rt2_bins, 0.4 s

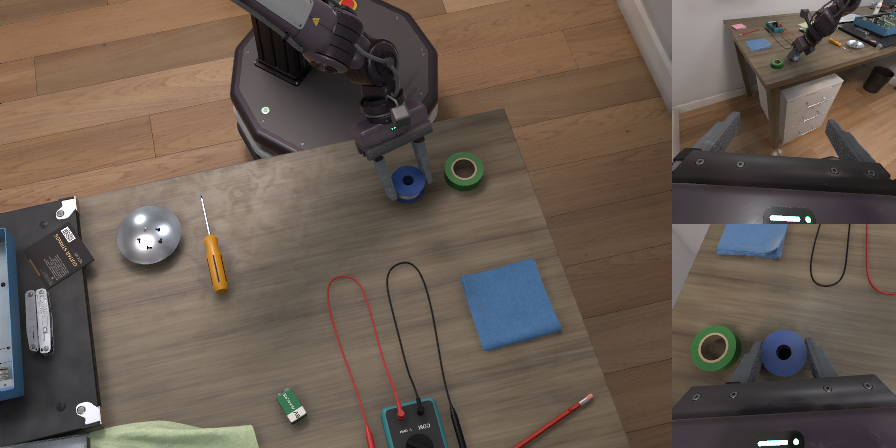R 445 -444 789, 54 -32 -78, -51 -86 0, 53. L 345 65 958, 24 -85 -47, -97 -26 -3, 110. Camera 731 -1031 1969, -26 36 -90, 84 54 -4

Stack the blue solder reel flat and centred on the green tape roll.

0 128 128 137 128 128 128 155 128 128 128 128 128 128 0
